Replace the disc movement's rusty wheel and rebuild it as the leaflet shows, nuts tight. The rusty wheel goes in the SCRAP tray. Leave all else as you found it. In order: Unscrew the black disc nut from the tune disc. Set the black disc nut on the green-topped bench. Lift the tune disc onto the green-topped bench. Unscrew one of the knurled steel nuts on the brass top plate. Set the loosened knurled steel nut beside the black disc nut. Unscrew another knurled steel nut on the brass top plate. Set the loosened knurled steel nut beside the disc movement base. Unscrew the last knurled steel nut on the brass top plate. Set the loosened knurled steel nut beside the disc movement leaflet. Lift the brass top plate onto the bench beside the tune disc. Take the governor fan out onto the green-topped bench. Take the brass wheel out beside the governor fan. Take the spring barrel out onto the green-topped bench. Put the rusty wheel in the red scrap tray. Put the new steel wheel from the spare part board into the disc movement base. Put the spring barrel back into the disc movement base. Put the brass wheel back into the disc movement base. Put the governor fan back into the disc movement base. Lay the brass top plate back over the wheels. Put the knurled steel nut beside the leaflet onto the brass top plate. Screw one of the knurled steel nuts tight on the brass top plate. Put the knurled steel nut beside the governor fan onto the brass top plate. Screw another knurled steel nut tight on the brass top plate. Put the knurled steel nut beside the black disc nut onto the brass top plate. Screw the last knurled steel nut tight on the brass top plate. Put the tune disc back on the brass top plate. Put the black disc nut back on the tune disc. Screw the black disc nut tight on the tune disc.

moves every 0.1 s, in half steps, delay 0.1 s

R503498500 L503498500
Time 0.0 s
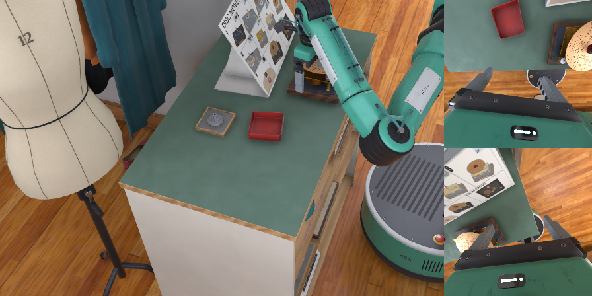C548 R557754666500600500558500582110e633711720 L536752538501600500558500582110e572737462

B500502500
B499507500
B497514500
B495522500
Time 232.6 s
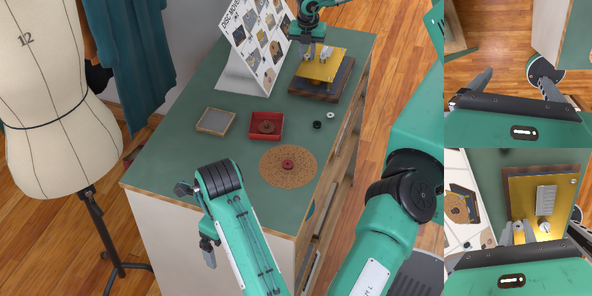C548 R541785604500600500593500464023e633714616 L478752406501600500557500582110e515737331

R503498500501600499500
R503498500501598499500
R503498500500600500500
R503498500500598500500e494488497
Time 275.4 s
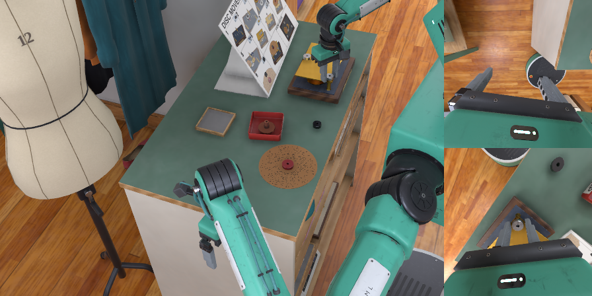C548 R556785577501600500416501445031e638713616 L478752406501600500557500582110e515737331

R503498500499392501500
R503500500499392501500e500502500
R503500500499390501500
R501498499500392500500
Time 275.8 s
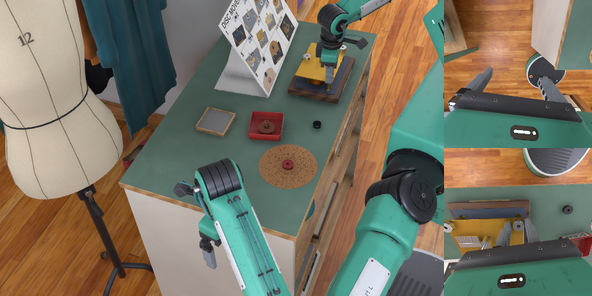C548 R556785577500600500484500401031e639714616 L478752406501600500557500582110e515737331

R501498499500390500500
R501498501499392501500e500502500
R501500501499394501500
R503498500499392501500
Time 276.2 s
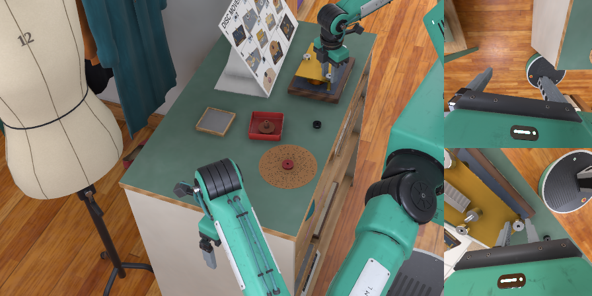C548 R556785577500600500563500422031e639715616 L478752406501600500557500582110e515737331

R503500500500390500500e499504501
R503500500500392500500
R501498499499390501500
R501498499499390501500e501506501
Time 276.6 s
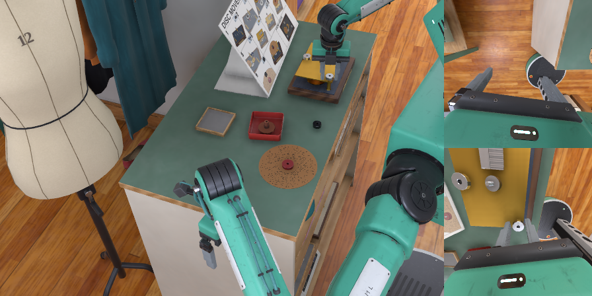C548 R556785577500600500600500494031e639716616 L478752406501600500557500582110e515737331

R503500500500392500500
R503498500500392500500e497500500
R503498500500390500500
R503498500499390501500
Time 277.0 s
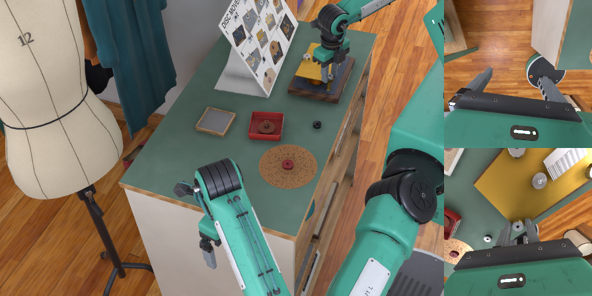C548 R556785577500600500572500570031e639717617 L478752406501600500557500582110e515737331

R503500500499390499500e499504501
R503500500500398500500
R501498499500438500500
R503498500500478500500
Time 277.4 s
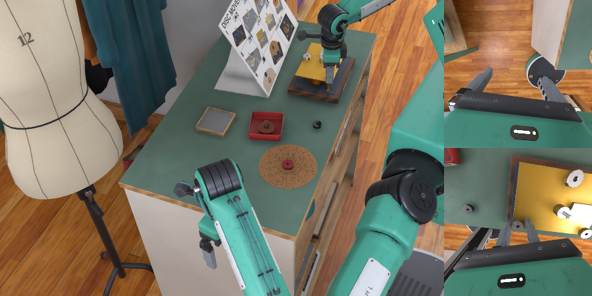C548 R556785577500600500503500600031e639719617 L478752406501600500557500582110e515737331

hold
R503500500500500500469
hold
hold
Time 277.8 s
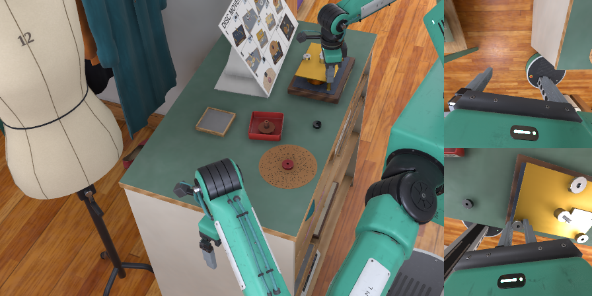C548 R556785577500600500499500600023e639719617 L478752406501600500557500582110e515737331

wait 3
R501500501500548500500e496494499
R501500501500594500500
R501500501500608500500
R501500501501610499500e497494500
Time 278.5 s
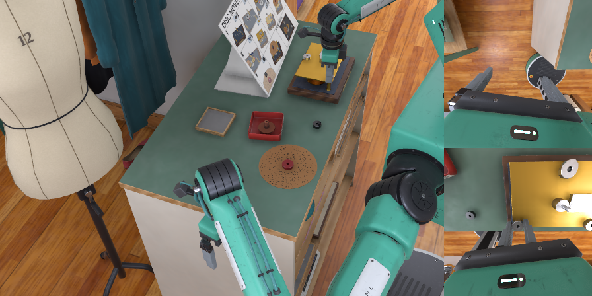C548 R556785577500600499533501594023e639718617 L478752406501600500557500582110e515737331

R501500501501610499500
R501500501503610500500
R501498501503608500500e496492499
R501498501501608499500
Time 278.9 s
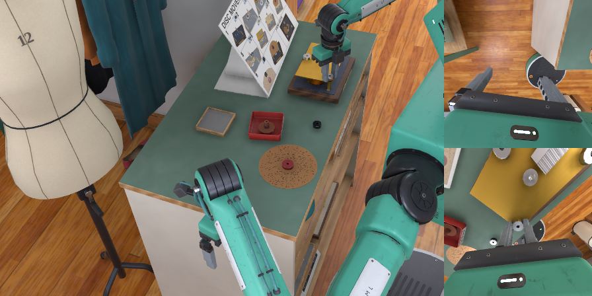C548 R556785577500600500592500539023e640718617 L478752406501600500557500582110e515737331

R501498501501608499500
R501498501501610499500e497492500
R501500501501610499500
R501500501501610499500e497492500
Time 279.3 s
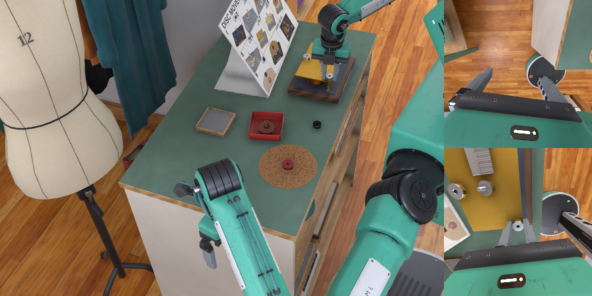C548 R556785577500600500591500458023e639716616 L478752406501600500557500582110e515737331

R501500501501608499500
R501498501501610499500e497494500
R501498501500608500500
R501500501503608500500e496492499
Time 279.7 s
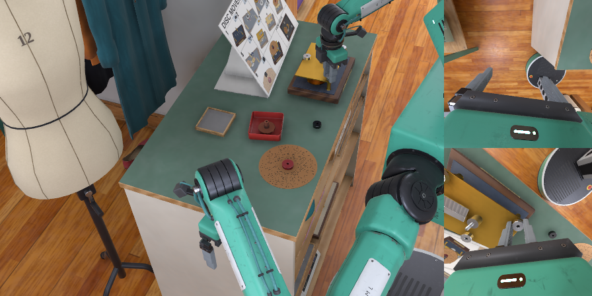C548 R556785577500600500529500404023e639715616 L478752406501600500557500582110e515737331

R501500501503610500500
R501500501501610499500e497494500
R501498501501610499500
R501498501503610500500e496490499
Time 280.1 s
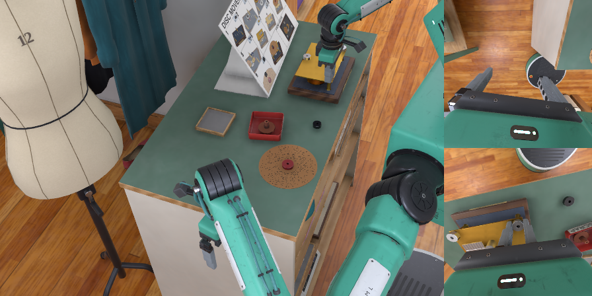C548 R556785577500600499449500414023e639714616 L478752406501600500557500582110e515737331

R501498501503610500500
R501498501501608499500
R501498501501608499500e496492499
R501498501501608499500
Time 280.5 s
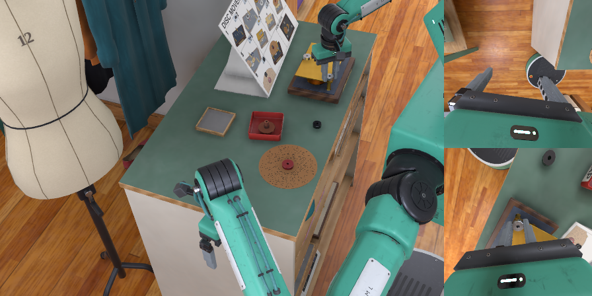C548 R556785577500600499402500480023e639713616 L478752406501600500557500582110e515737331

R501498501501610499500e494486497
R501498501501600499510
R501498501500562497508
R503500500500522497500
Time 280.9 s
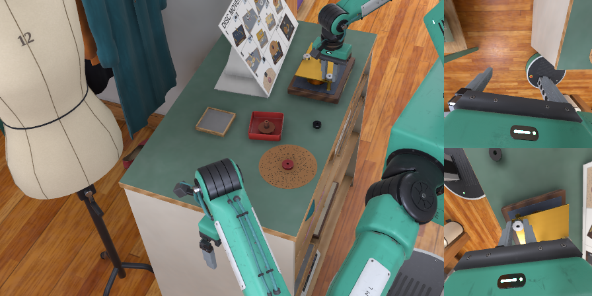C548 R556785577499600500418500557032e639711615 L478752406501600500557500582110e515737331

hold
R503498500500492500500
R503498500500454500500
R503498500499412501500
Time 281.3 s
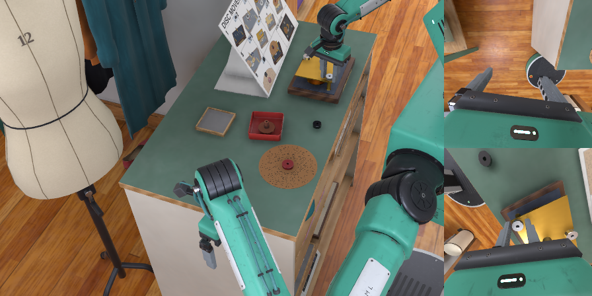C548 R556785577500600500422501563031e638711615 L478752406501600500557500582110e515737331

R503500500499394501500e501504501
R503500500500390500500
R501498499500390500500
R503498500499390501500e497506500
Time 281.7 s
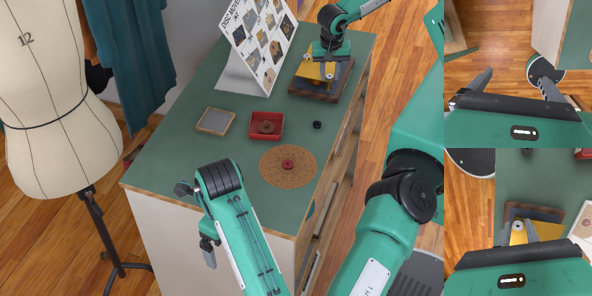C548 R556785577501600500400501494031e638712616 L478752406501600500557500582110e515737331

R503498500499390501500
R503498500499392501500
R503500500499392501500e500502500
R501500501499392501500
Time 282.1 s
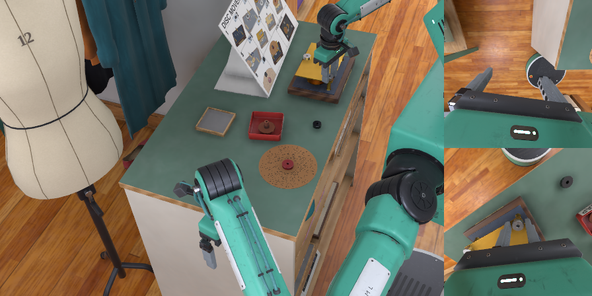C548 R556785577501600500437500422031e639714616 L478752406501600500557500582110e515737331

R501498499500390500500
R503498500500390500500e499506501
R503498500499392501500
R503498500499392501500e501504501
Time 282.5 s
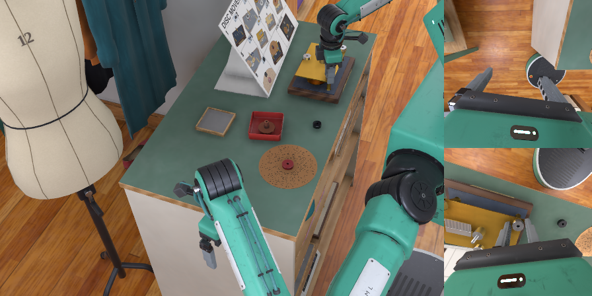C548 R556785577501600500516500401031e639715616 L478752406501600500557500582110e515737331

R503500500499392501500
R503500500500390500500
R503500500500392500500e497502500
R500498500499392501500
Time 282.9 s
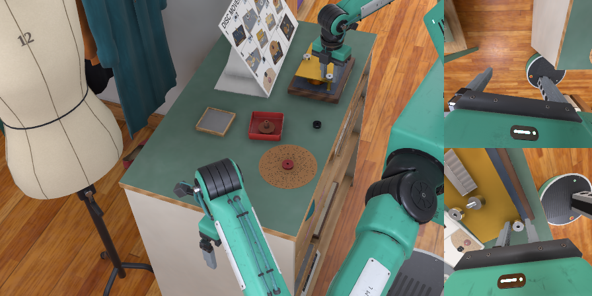C548 R556785577500600500584500446031e639717617 L478752406501600500557500582110e515737331

R501498499499392501500
R503498500500390500500e497502500
R503500500500392500500
R501498499499390501500
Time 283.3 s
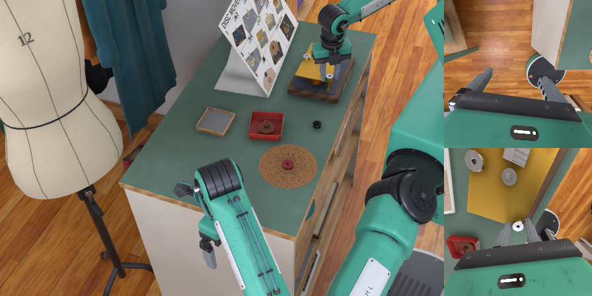C548 R556785577500600500597500525031e639717617 L478752406501600500557500582110e515737331

R503500500499390499500e499504501
R503498500500392500500
R503498500500390500500
R503498500500398500500e497502500
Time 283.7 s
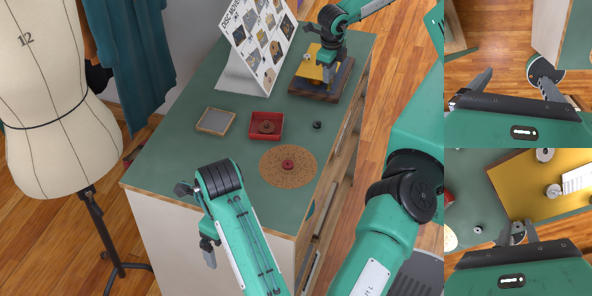C548 R556785577500600500547500588031e639718617 L478752406501600500557500582110e515737331

R501500501500438500500
R503498500500478500500
R503498500
R503498500500500500469
